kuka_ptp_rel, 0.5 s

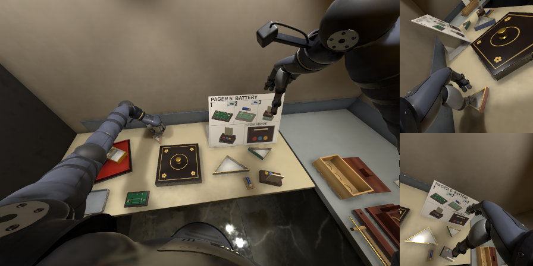R joints 88 35 -53 117 65 -113 67, 492 -126 447, 0 0 -100, 100 0 0, 96, tips 15 -12 123, 21 106 124, 4 106 125, -13 107 122, -28 104 102. L joints 44 37 -26 46 84 -82 -88, 591 363 62, 1 -5 -100, -28 96 -5, 15, tips 15 -32 125, 24 -62 126, 7 -62 125, -10 -40 66, -21 -39 59. Torso joints 771. Base. Camera 126 15 679, 63 12 -76, 19 -98 0

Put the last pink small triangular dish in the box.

R: PTP_REL {A1 0.03, A2 -0.05, A3 -0.02, A4 -0.01, A5 0.00, A6 -0.03, A7 0.03}
L: PTP_REL {A1 0.43, A2 -0.84, A3 -0.04, A4 -2.24, A5 -0.04, A6 0.23, A7 -1.36}
L: GRIP(15.0)
